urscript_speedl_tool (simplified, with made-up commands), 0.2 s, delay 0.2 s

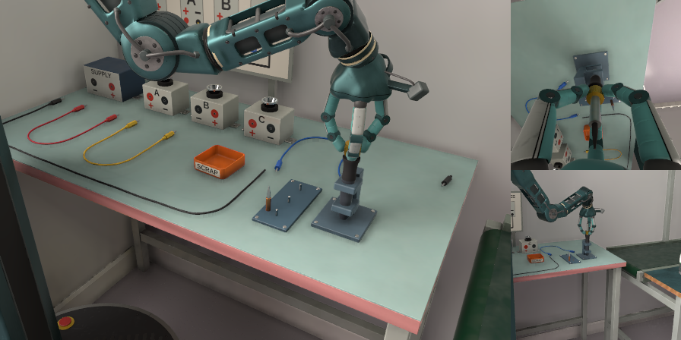R 167 362 700, 0 100 0, -92 0 -38, 22, tips 0 -21 152, 17 10 152, -15 9 152. Camera 1320, 1 51 86, 100 -2 0

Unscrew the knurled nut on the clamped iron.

speedl(in_tool([0.001, 0.002, -0.006, -0.02, 0.00, -2.07]), a=5)
rq_move(243)
set_thumb([0.000, 0.000, 0.000])
set_index([0.002, -0.007, 0.001])
set_middle([0.000, 0.000, 0.000])
